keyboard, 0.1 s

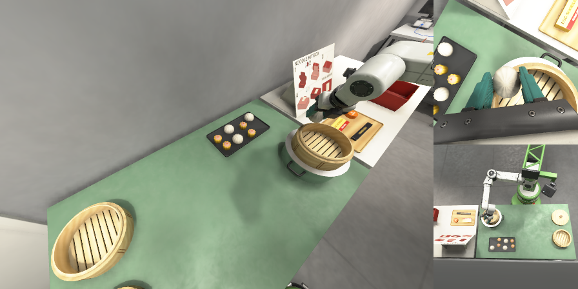R 387 369 436, 10 87 47, 98 0 -21, 47. Base. Head -24 52. Camera 577, 0 79 61, 100 0 0

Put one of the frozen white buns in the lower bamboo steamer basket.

> d9 f6 s7 x1
